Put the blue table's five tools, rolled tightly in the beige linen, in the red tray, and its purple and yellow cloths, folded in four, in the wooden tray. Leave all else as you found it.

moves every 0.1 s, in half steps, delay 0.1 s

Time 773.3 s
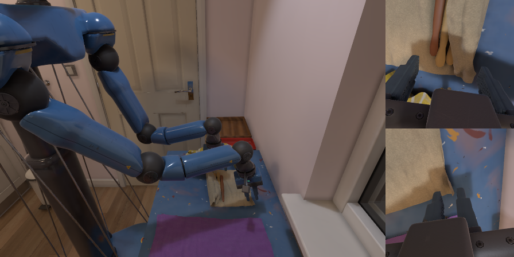C530 R552664389524597499597476496023e461603366 L517662430504600500400504504090e439620449

L500498500
hold
hold
hold
L499504480
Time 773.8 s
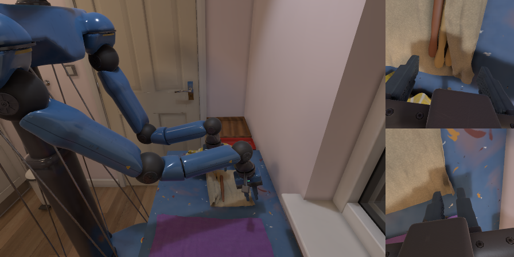C530 R551664389524597499597476496023e461603366 L517662429503600500400503504090e439620449

L500506462500498502500
L502508458
L502510460500498502500
L501512466500498502500
L501510474500498502497
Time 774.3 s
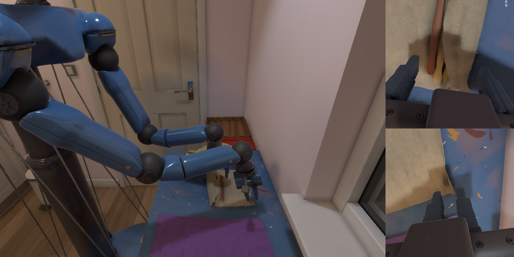C530 R551664389524597499597476496023e461603366 L518665419502600500400502502090e442619445

L499510482500498502500
L499512488500498502500
L500516494
L500518498
L498520500
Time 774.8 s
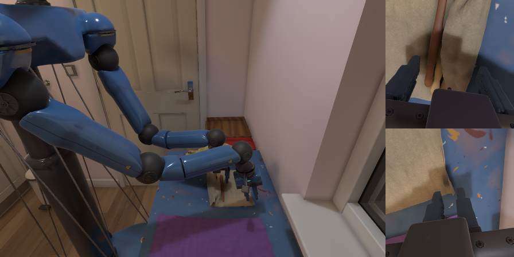C530 R551664389524597499597476496023e461603366 L518669416500600501400500501087e443618443

L498520500
L500516500
L500512500
hold
hold
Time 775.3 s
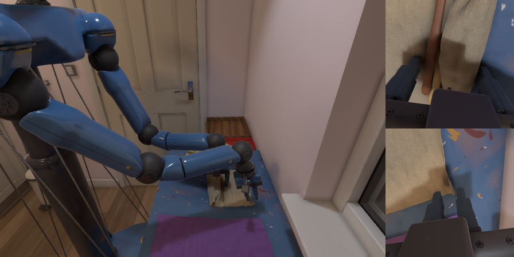C530 R551664389524597499597476496023e461603366 L518673416500600500400500501087e442618444

L500500500498500500496
hold
L498498500500500500496
hold
L500500500500500500497
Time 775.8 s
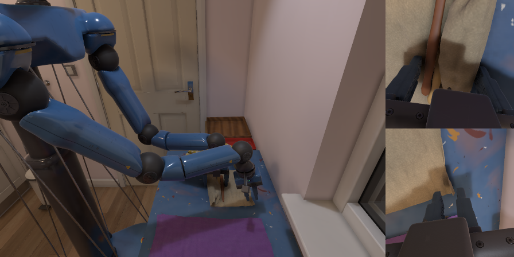C530 R551664389524597499597476496023e461603366 L518673416500600500400500501083e442619444

L500500500
hold
L500498500500500500496
hold
L500500500500500500497
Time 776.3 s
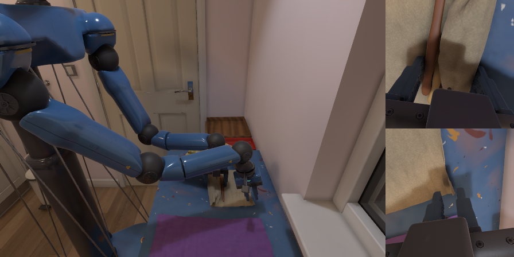C530 R551664389524597499597476496023e461603366 L518673416500600500400500501073e442618444

hold
hold
L500500500500500500496
hold
L500498500500500500497
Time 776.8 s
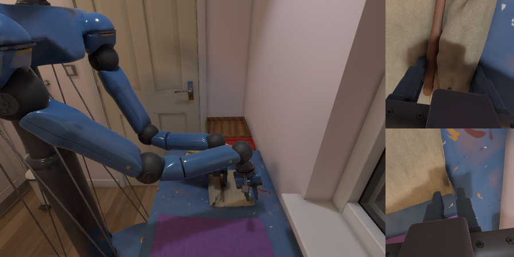C530 R551664389524597499597476496023e461603366 L518673416500600500400500501066e443618444

hold
L498500500500500498497
L498500500500500496500
L498498500500500492497
L498496500500500490500
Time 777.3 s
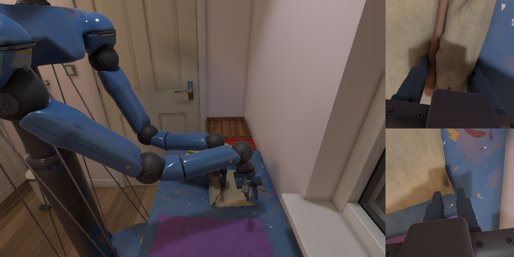C530 R551664389524597499597476496023e461603366 L517673416504600500400504501060e441619444

L496496500502500490500
L494496500502500490500
L496496498500500490496
L498496500500500490500
L498498502500500492500
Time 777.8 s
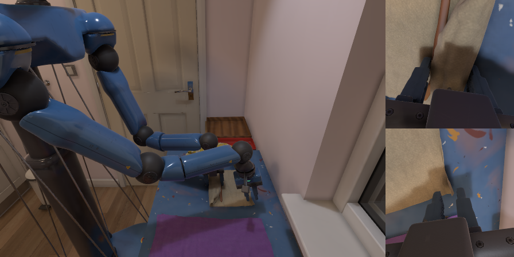C530 R551664389524597499597476496023e461603366 L517672416513599500401513501056e435622445

L498500500500500498500
L498502500500500506496
L498502500500500510500
L498504500501500512497
L498506500501500512500
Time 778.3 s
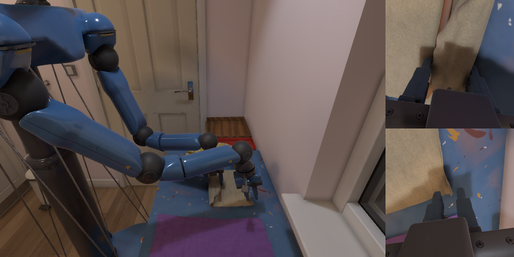C530 R551664389524597499597476496023e461603366 L516672416508600500400508501050e437621445

L500504500500500510497
L498500500500500508500
L496498500500500504497
L496500500500500502500
L496500500500500502497
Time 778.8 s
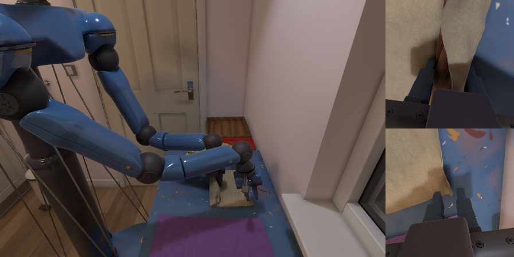C530 R551664389524597499597476496023e461603366 L516673416502600500400502501044e440620444

L496500500500500504500
L496500500
hold
hold
hold
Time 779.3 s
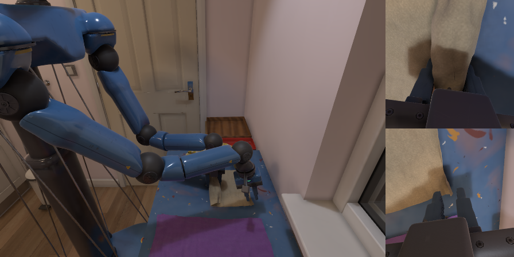C530 R551664389524597499597476496023e461603366 L515673416500600500400500501041e440620444

L498498500500500492500
L498494500499500484500
L498492500499500482500
L498492500499500480500
L500494500499500480500
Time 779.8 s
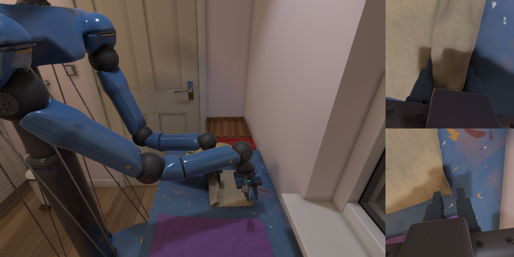C530 R551664389524597499597476496023e461603366 L515672416514599500401514501041e433622446

L500496500499500482500
L500496498499500482500
L500496500501500482500
L500498500501500488500
L498500500500500494497
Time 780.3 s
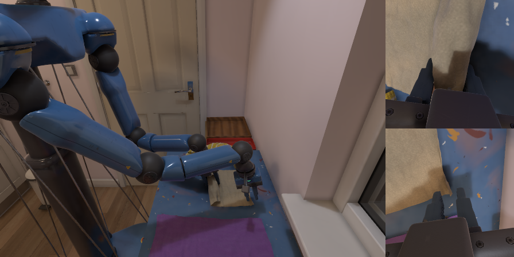C530 R551664389524597499597476496023e461603366 L515671416529596500404529501041e425624449

hold
L496500500500500500496
hold
L498500500500500498500
hold
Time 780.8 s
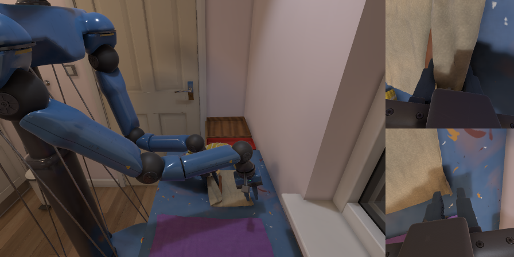C530 R551664389524597499597476496023e461603366 L514671416531595500405531501037e424625449

L498500500500500500505
L500500500
L502500500500500502509
L504498500
L504498500500500502513
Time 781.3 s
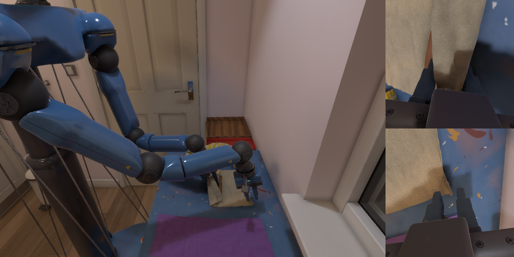C530 R551664389524597499597476496023e461603366 L515671416530595500405530501046e424625449

L504498500
L506498500
hold
hold
L500500500
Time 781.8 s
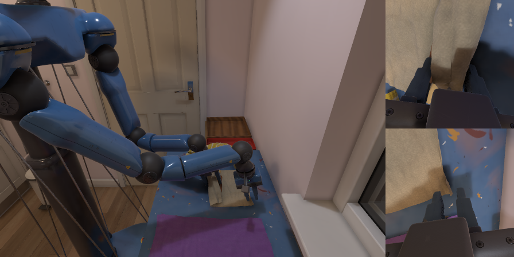C530 R551664389524597499597476496023e461603366 L516671416530596500404530501050e426624448

hold
L500498500500500500503
L500498500500500502500
L500500500500500502504
L500500500500500502500
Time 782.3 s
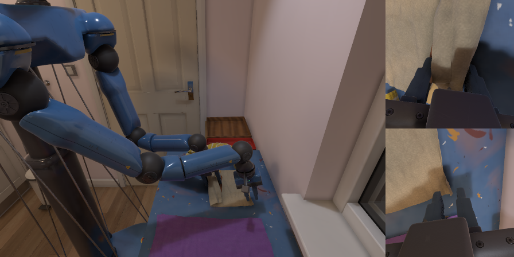C530 R551664389524597499597476496023e461603366 L516671416529596500404529501054e426624448

L498498500500500504500
L498496500
L498496500500500502504
L498490500500500504500
L498484500500500506500
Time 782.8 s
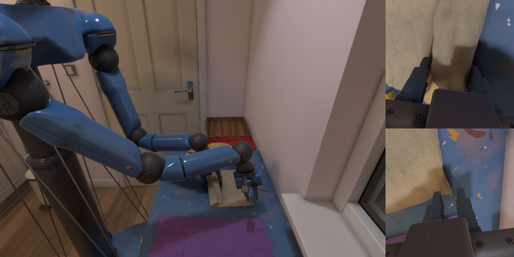C530 R551664389524597499597476496023e461603366 L515669416526597500403526501058e428624448

L498476500500500508500
L498472500500500508504
L498472500500500508500
L498474500500500508497
L500478504500500506500
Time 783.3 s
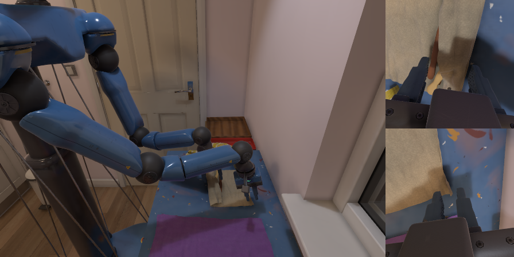C530 R551664389524597499597476496023e461603366 L515662416518598500402518501062e432622446

L502486508500500504496
L509490514500502502500
L515490521500502502495
L519492529500502502500
L524494535500502502497
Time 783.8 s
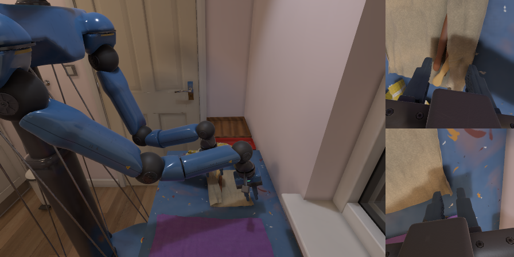C530 R551664389524597499597476496023e461603366 L519659422515599500401515503050e436621447

L528494539500502502500
L530494541500502502500
L519498529500502502500
L509498512
hold
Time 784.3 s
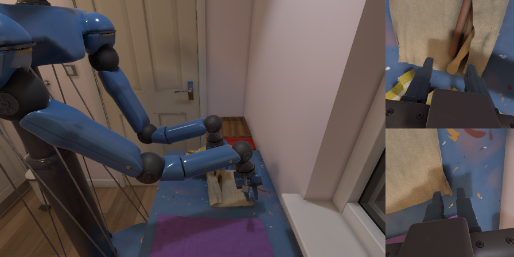C530 R551664389524597499597476496023e461603366 L524658430514599499401514504050e440620448

hold
L498500500
R500500500
hold
hold
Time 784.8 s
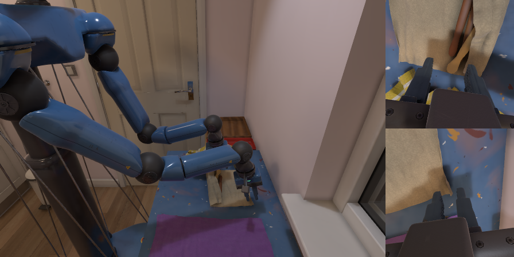C530 R551664389524597499597476496023e461603366 L524658430514599500401514504050e440620448

hold
hold
L496504498500506504496
L494510494500512508500
L494512494500514508496
